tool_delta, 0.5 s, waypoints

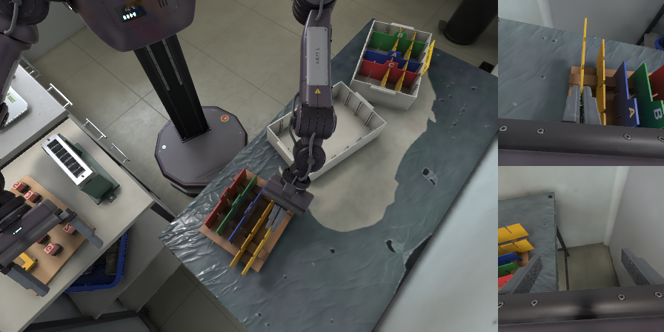R -370 536 47, 55 63 -55, -71 1 -70, 110. L 21 705 154, -40 68 -61, -84 1 55, 2. Base. Camera 825, -5 91 41, 100 5 0

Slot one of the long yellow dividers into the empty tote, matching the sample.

R500500500500500500500 L517498408495500505498 B500500500
